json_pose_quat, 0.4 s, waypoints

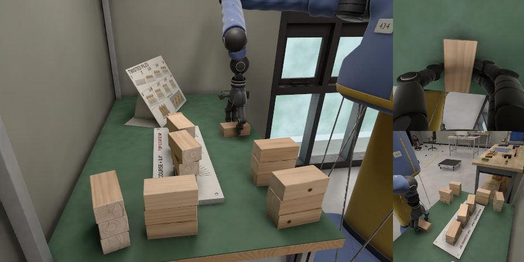R 484 -349 39, -1 0 -100, -11 -99 0, 56, tips 0 -40 177, 15 39 178, -15 39 178. Base. Camera 961 539 486, -29 -86 -43, -95 32 0
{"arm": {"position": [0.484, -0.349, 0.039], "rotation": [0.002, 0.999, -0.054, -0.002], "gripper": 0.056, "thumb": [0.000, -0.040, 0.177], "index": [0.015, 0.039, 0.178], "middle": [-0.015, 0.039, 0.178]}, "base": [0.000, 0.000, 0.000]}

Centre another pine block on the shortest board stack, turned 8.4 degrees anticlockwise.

{"arm": {"position": [0.486, -0.349, 0.051], "rotation": [0.001, 0.998, -0.058, -0.003], "gripper": 0.040, "thumb": [0.000, -0.025, 0.173], "index": [0.015, 0.028, 0.176], "middle": [-0.015, 0.028, 0.176]}}
